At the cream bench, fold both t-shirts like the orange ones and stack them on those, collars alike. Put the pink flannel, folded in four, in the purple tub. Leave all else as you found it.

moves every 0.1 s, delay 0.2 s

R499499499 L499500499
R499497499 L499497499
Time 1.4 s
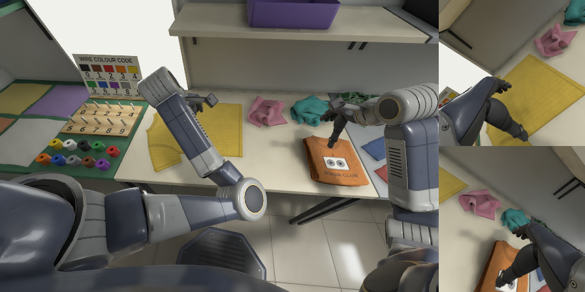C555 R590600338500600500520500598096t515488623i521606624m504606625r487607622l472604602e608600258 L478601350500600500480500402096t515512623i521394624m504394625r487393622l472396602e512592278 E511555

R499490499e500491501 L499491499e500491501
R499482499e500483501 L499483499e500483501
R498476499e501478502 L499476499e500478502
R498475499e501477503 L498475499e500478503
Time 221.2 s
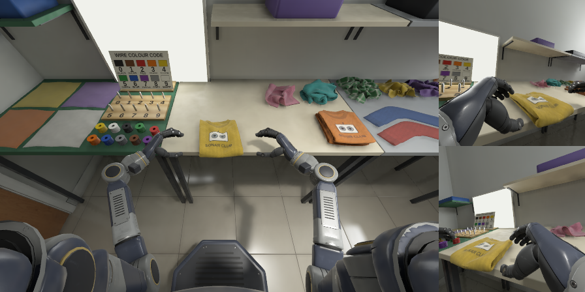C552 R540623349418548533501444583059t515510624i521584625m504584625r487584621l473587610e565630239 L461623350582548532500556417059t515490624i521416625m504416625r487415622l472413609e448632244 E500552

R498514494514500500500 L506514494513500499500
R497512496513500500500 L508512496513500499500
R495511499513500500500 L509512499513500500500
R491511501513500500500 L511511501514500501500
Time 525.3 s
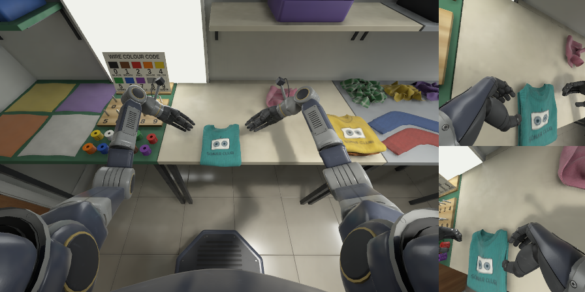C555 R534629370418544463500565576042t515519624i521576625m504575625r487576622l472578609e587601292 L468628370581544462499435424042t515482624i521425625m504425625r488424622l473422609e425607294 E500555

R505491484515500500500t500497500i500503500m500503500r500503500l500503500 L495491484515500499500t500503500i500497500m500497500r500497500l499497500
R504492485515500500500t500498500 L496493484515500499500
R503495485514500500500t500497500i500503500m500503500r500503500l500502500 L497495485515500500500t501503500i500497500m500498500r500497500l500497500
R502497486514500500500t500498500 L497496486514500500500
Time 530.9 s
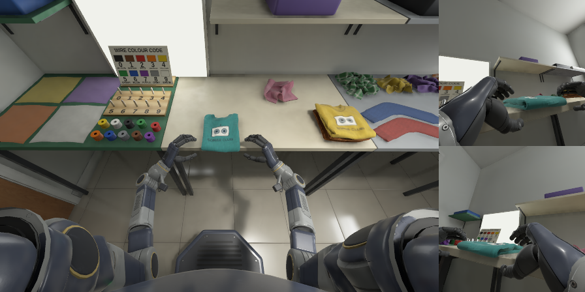C555 R530643350418529550500413550060t515509624i521584625m504584625r487585622l472587609e557630242 L472643350583528549500587450060t515491624i521416625m504416625r487415622l472413609e446631243 E500555

R479499503l501501500 L521499504501500500500
R481497503 L518498503t500501500l500499500
R486496502t500501500i500498500m500499500r500499500l500499500 L514496502t500499500i500502500m500501500r500501500l500501500
R492489500t500505500i500497500 L508489501t500495500
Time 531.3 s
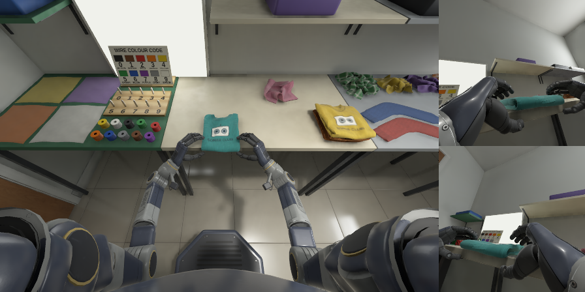C555 R521643353418527551500412547063t515508624i521586625m504586625r487587622l472589609e560630245 L481643353582527550500588453063t515492624i521414625m504414625r487413622l472412609e444631246 E500555

R496482500t500502500i500498500l500498500 L504482500t500498500m500502500l500502500
R498482501t500505500i500497500m500498500r500497500l500498500 L502482502t500495500i500503500r500503500l500502500
R499487503t500501500i500498500r500499500l500498500 L501487505t500499500i500502500m500502500r500501500l500502500
R499492504t500503500m500499500r500493500l500494500 L501492507t500497500r500506500l500505500
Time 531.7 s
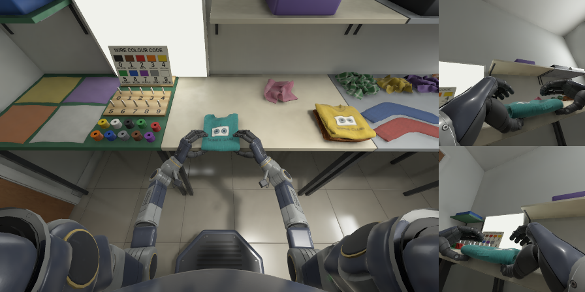C555 R518638354418528551500412547059t515511624i521584625m504585625r487586622l472587609e558630244 L484638354582527550500588453059t515489624i521416625m504415625r487414622l473413609e445631245 E500555

R499495504t501510499i500495500m500497500r500493500l500494500 L500494508t500489499i499505500m500503500r500506500l500505500
R500497502t500501500i500499500m500499500r500496500l500498500 L500497504t501482498i499509499m500505499l500504500
R500498500t500498500m500498500r500502500l500503500 Lt500502500i500501500m500502500r500498500l500498500
Li500497500
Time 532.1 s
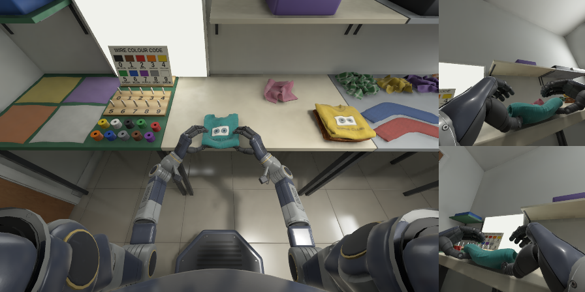C555 R518635355418528551500412547049t515517624i521580625m504582625r487579622l472580609e559630245 L485635357582527550500588453049t516483624i521420625m504418625r487421622l473419609e444631247 E500555

Lt499511501
Li500498500m500499500
Rt500499500
hold
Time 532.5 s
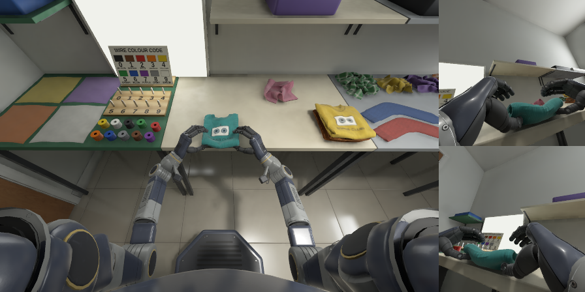C555 R518635356418527551500412547053t515513624i521581625m504581625r487581622l472584609e560630245 L485635357582527550500588453053t515487624i521419625m504419625r487418622l473417609e444631247 E500555

hold
R500500498t500502500i500498500m500498500r500498500l500498500 L500500499t500498500i500502500m500502500r500502500l500502500
R500501498t500505500m500499500r500494500l500494500 L500501498t500496500m500501500r500506500l500506500
R500502498t501513499i500494500m500497500l500494500 L500502498t501487499i500506500m500503500r500506500
R500502498t500505500m500495500r500495500l500495500 L500502498t500495500m500505500r500505500l500505500
R500502497t500503500i500495500 L500502497t500497500i500505500r500503500
R500502497t499502500i500495500m500495500r500496500l500496500 L500502497t499498500i500505500m500505500r500505500l500504500
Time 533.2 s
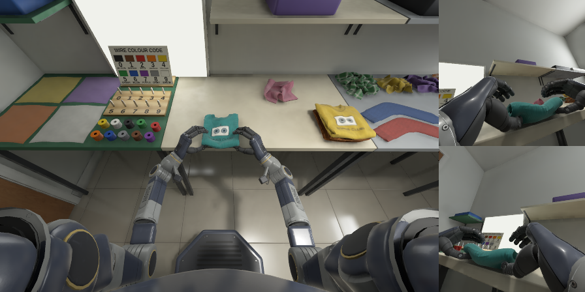C555 R518636355418527551500412547047t515517624i521578625m504580625r487577622l472579609e559630245 L485636357582527550500588453047t515483624i521422625m504420625r487423622l473422609e444631247 E500555

R500502498m500495500 L500502498m500505500
R501502498t500503500i500498500m500499500r500495500l500495500 L500502498i500501500m500501500r500505500l499505500
R501502498t501511498i500495499m500497499r500495500l500495500 L500502498t501490498i500505499m500503499r500504500l499505500
R500502498t500503500i500495500m500495500r500495500l500495500 L500502498t500496500i500505500m500505500r500505500l500505500
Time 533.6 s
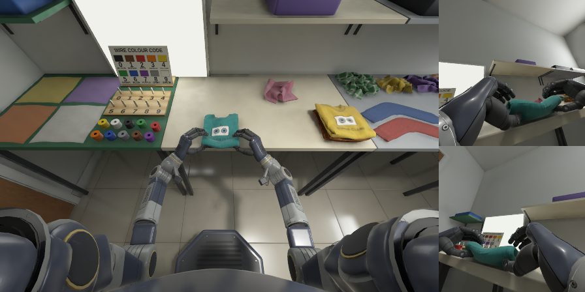C555 R517637354418527551500412547035t515522624i521572625m504573625r487572622l472574609e559630244 L485637356582527550500588453036t515478624i521428625m504427625r487428622l473426609e444631247 E500555

R500501498t500502500m500496500 L500502498m500504500
R500501498t500500501i500497501m500496501r500495500l500496500 L500502497t500500501i500503501m500504501r500505500l500504500
R500502498i500496500m500496500 L500502497t500498500i500504500m500505500
R500502497t500503500i500495500m500495500r500495500l500495500 Lt500496500i500505500r500505500l500505500
